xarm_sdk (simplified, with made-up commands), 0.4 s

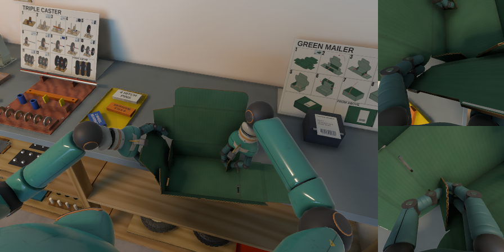R 549 -210 893, 4 18 -98, 35 92 18, 0, tips 0 -3 141, 12 10 147, -12 8 145. L 504 23 952, 58 -54 -60, -75 -7 -66, 67, tips 0 44 145, 12 -41 146, -12 -40 147. Base. Camera 3 -207 1551, 71 19 -68, 28 -96 2
right.set_servo_cartesian([549.2, -210.4, 893.0, 169.6, -1.5, 159.2])
right.set_gripper_position(0)
right.move_thumb(0.0, -3.3, 141.3)
right.move_index(11.5, 10.5, 146.8)
right.move_middle(-11.5, 8.3, 145.2)
left.set_servo_cartesian([503.7, 22.9, 952.2, -132.5, -26.7, -110.5])
left.set_gripper_position(454)
left.move_thumb(0.0, 43.7, 145.4)
left.move_index(11.5, -41.2, 146.5)
left.move_middle(-11.5, -40.4, 146.5)
base.move(0.0, 0.0, 0.0)

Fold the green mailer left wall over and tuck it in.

right.set_servo_cartesian([545.8, -209.5, 876.5, 170.6, -3.0, 159.4])
right.move_thumb(0.0, 19.7, 127.3)
right.move_index(11.5, -15.8, 133.1)
right.move_middle(-11.5, -15.5, 134.0)
left.set_servo_cartesian([503.7, 24.6, 957.1, -132.7, -23.2, -108.8])
left.set_gripper_position(460)
left.move_thumb(0.0, 43.6, 145.4)
left.move_middle(-11.5, -41.7, 146.6)
base.move(0.2, 0.0, 0.0)
